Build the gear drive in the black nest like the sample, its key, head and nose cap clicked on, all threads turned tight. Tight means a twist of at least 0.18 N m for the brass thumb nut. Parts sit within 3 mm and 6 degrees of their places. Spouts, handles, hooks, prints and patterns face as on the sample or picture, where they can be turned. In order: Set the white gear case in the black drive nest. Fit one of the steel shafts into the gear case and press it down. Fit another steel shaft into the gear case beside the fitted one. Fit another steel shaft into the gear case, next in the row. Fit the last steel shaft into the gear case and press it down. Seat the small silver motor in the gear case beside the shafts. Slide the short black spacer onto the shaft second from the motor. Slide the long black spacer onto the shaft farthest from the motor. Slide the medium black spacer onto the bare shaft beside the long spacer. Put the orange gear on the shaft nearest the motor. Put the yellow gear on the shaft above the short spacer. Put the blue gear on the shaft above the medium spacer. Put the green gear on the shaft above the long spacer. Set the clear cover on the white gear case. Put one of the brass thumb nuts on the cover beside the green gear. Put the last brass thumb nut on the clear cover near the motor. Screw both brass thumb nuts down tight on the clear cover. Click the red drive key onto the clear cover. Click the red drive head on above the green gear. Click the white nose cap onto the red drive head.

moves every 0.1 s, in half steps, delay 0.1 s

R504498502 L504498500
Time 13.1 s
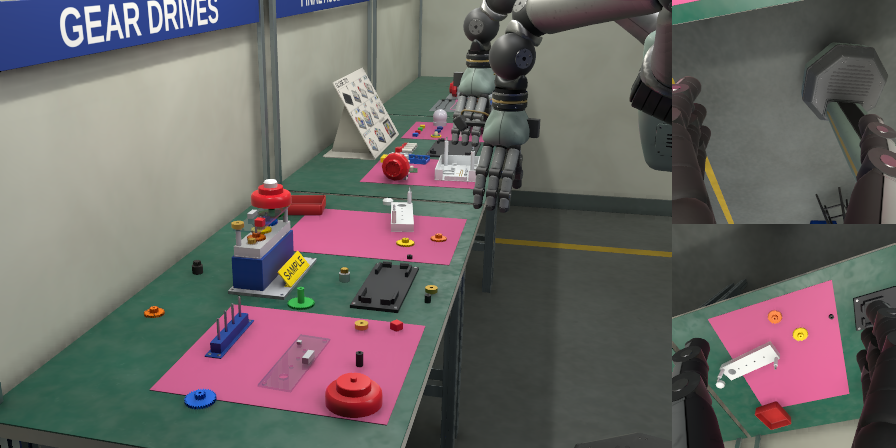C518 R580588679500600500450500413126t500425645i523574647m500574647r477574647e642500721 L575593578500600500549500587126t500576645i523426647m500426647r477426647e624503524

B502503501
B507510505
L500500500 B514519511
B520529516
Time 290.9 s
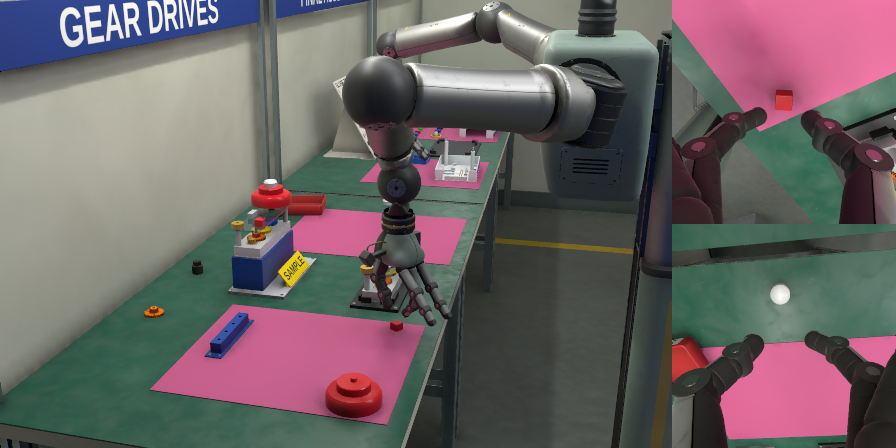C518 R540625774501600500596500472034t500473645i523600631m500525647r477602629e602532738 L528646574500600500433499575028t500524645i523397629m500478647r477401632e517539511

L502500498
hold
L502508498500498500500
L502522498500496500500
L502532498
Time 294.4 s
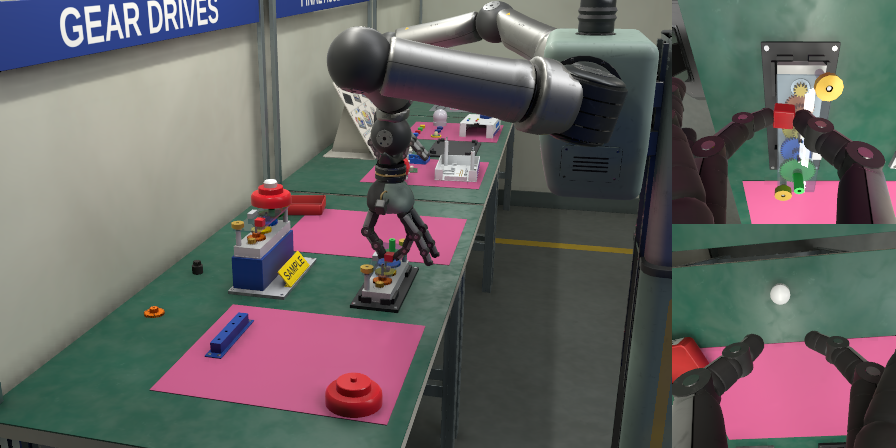C518 R540625774500600500596500472034t500473645i523600631m500525647r477602629e602531738 L527633608500600500405500530013t500516645i523419643m500485647r477415642e511532543

Li500503501r500504502
hold
Lr500504502
L500502496
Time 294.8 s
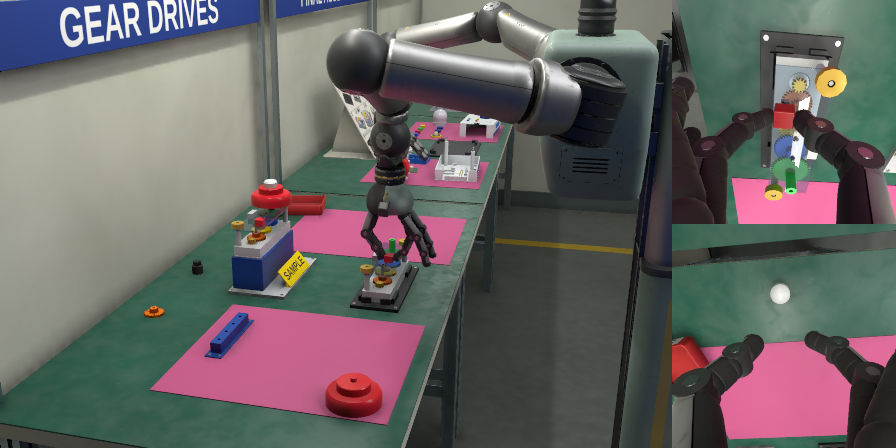C518 R540625774500600500596500472034t500473645i523600631m500525647r477602629e602531738 L526633609500600500404500528013t500516645i523422645m500485647r477419644e511532544

L498508496500498496500
L498512496
L500512498
L502510498
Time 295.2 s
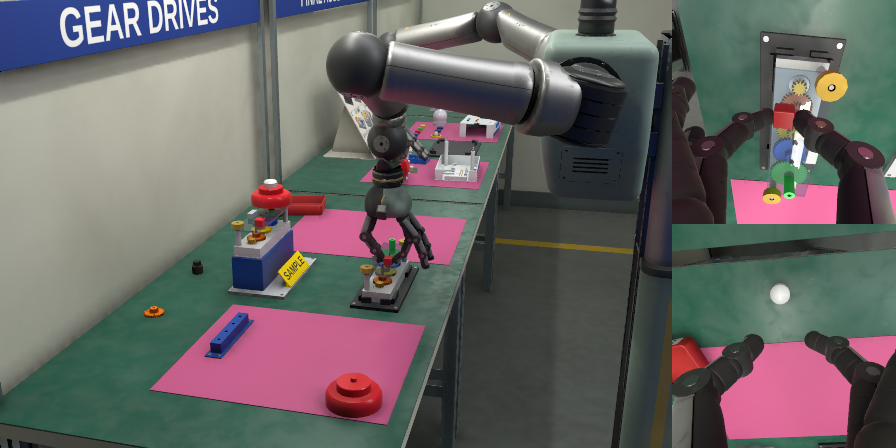C518 R540625774501600500596500472034t500473645i523600631m500525647r477602629e602532738 L526635609502600500404502527013t500516645i523422645m500485647r477421645e511534543

L502508498
L502506498
hold
hold
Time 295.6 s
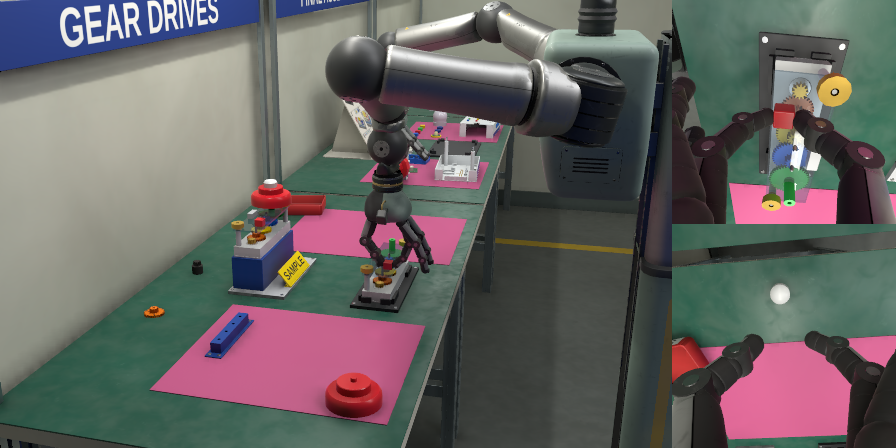C518 R540625774500600500596500472034t500473645i523600631m500525647r477602629e602531738 L526637609502600500404501527013t500516645i523422645m500485646r477421645e511535544

hold
L500502498t500497499m500505498
Lt500499500m500501500
Lt500501500m500499500
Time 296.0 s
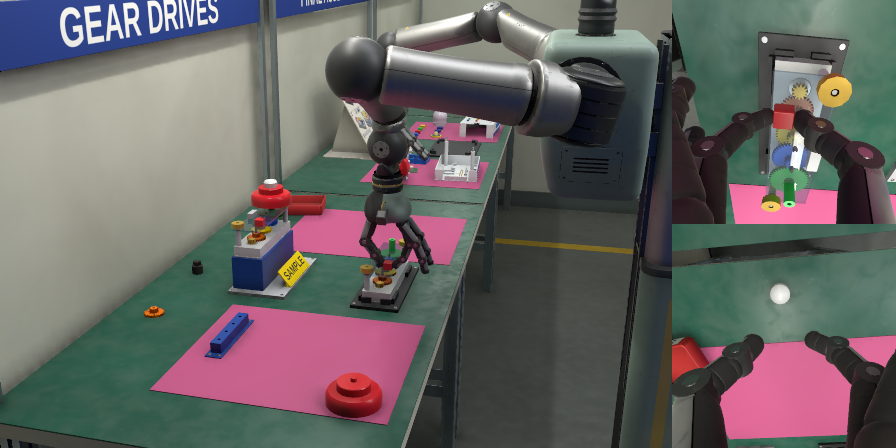C518 R540625774500600500596500472034t500473645i523600631m500525647r477602629e602531738 L526637609502600500404501527014t500516645i523422645m500484647r477421645e511535544

hold
L502498496t500502500m500499500
L502494496t500502500i500498499m500499500r500498499
L502488498t500506500i500497499m500495500r500497499
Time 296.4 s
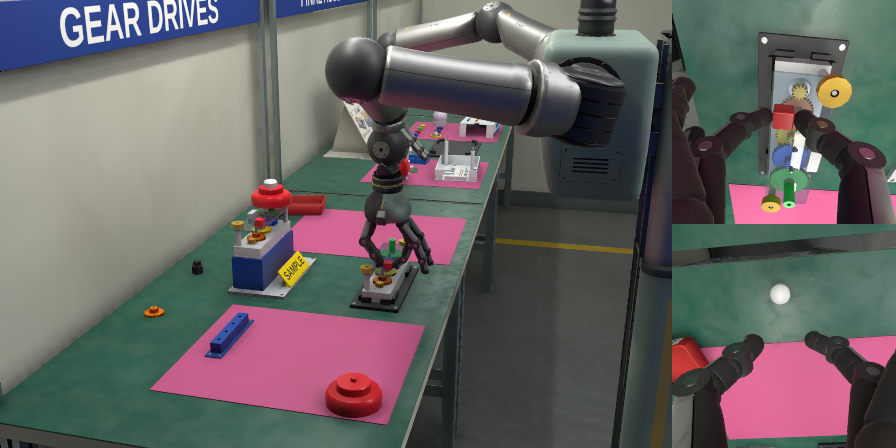C518 R540625774501600500596499472034t500473645i523600631m500525647r477602629e602532738 L526637609502600500404501527018t500518645i523422645m500483647r477421645e511535543

L502482498t500509500i500486493m500492500r500487493
L504478498t500509500i500483491m500491500r500486492
L508478498t500507500i500484490r500487492
L514484493500500502500i500489492r500491493
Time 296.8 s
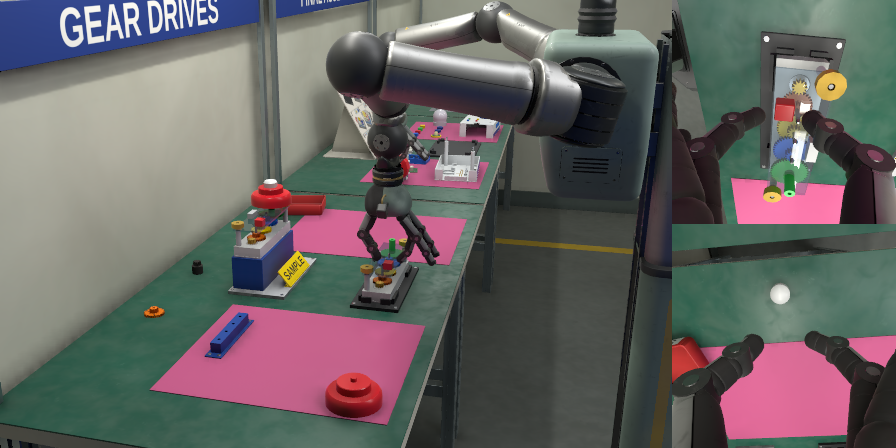C518 R540625774501600500596500472034t500473645i523600631m500525647r477602629e602532738 L526633609501600500404501527035t500527645i523406636m500474647r477407637e511533543

L520492491i500493494r500493495
L524498493500498502500i500495495
L526500493
L526502491i500497498r500496497
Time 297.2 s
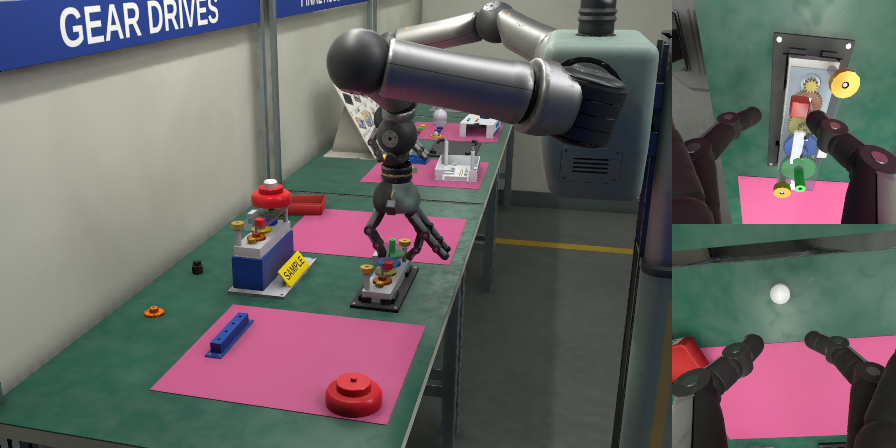C518 R540625774500600500596500472034t500473645i523600631m500525647r477602629e602532738 L531632608500600500404500526038t500529645i523402633m500473647r477403634e511532543

L522502491500500502500i500498498r500496497
L514500495i500496496r500496496
L506498498r500497497
Lr500496497
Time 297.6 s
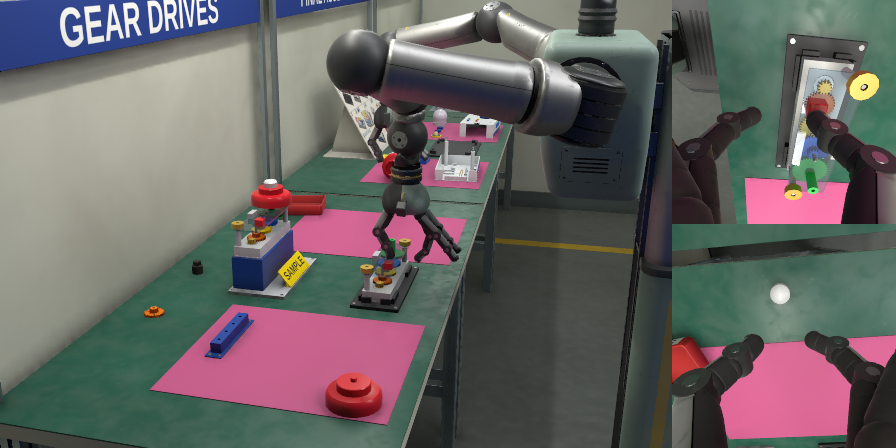C518 R540625774500600500596500472034t500473645i523600631m500525647r477602629e602532738 L534632607499600500404499526038t500529645i523399630m500473647r477401633e511532544

hold
hold
Lr500499499
L502500498
L502502498
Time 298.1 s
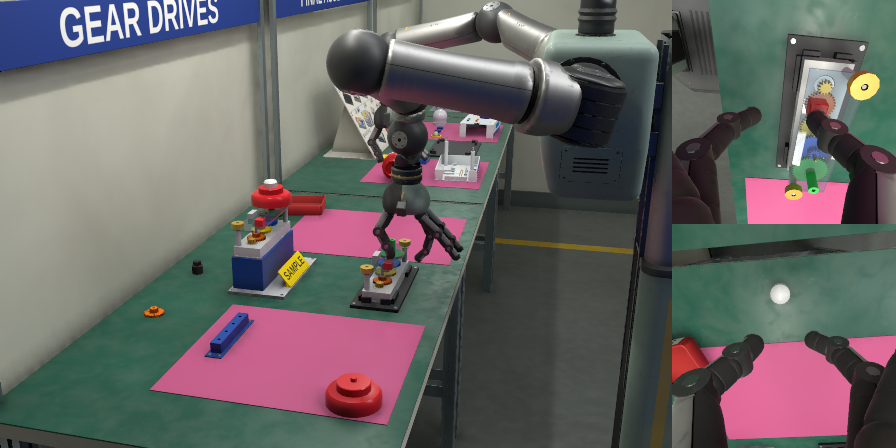C518 R540625774501600500596500472034t500473645i523600631m500525647r477602629e602532738 L534632607499600500404499526038t500529645i523398629m500473647r477397629e511532544

L502504498
L502506498
L502508498
L502508496
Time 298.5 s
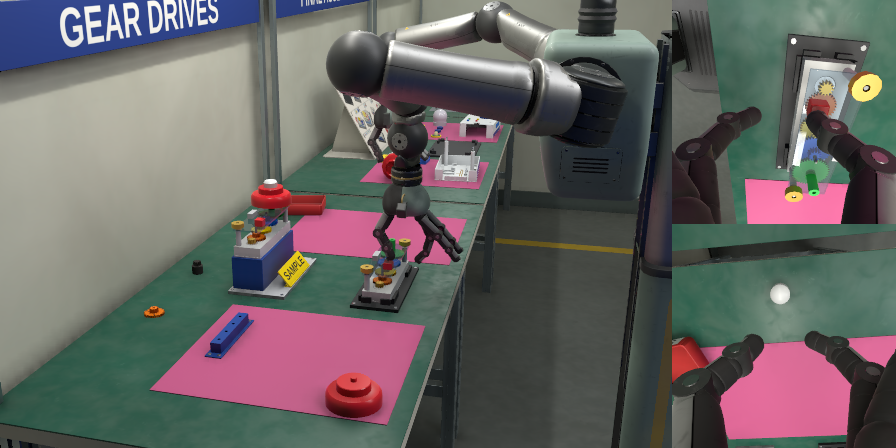C518 R540625774501600500596500472034t500473645i523600631m500525647r477602629e602531738 L534634607499600500404499526038t500529645i523398629m500473647r477398629e511533544

L504508496
L504512496
L504512496e498504500
L504512494t500501501e500504504
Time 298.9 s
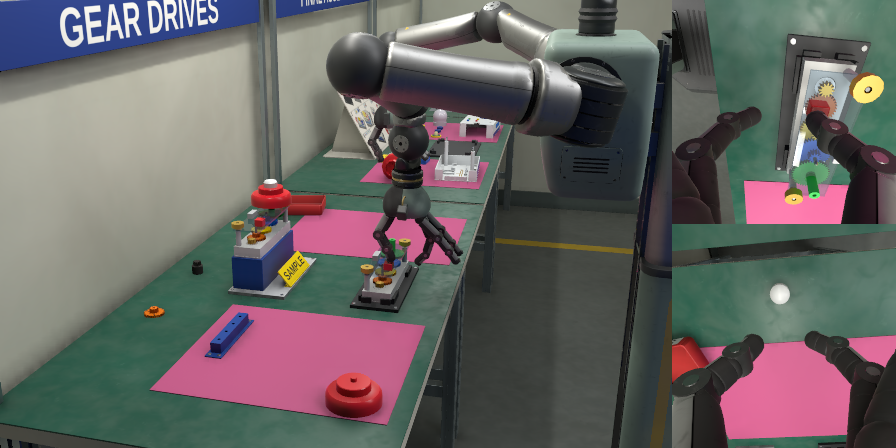C518 R540625774500600500596500472034t500473645i523600631m500525647r477602629e602532738 L534634607498600501403498526037t500528644i523398629m500473647r477398629e511533544

hold
hold
L504492496500500498500t500502502
L502476498e508472504
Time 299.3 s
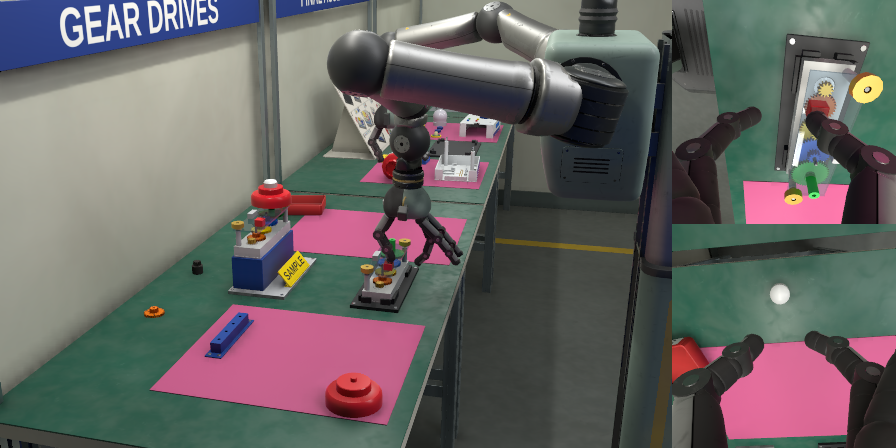C518 R540625774500600500596500472034t500473645i523600631m500525647r477602629e602532738 L534634607497600501404497526038t500528644i523398629m500473647r477398629e511532544

L500476500500500500500t500500501
Lt500499500
hold
Lt500499499
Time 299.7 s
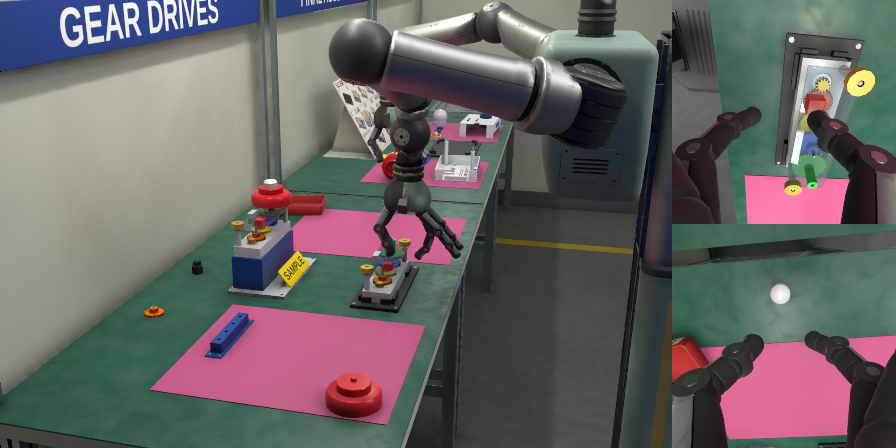C518 R540625774500600500596500472034t500473645i523600631m500525647r477602629e602532738 L534631607497600501404497526039t500529646i523398629m500473647r477398629e512529544

R500498496
Lt500507502i500504503m500493502r500504503
Lt500522505i500513510m500479504r500513510
Lt500538502i500522514m500463501r500522514
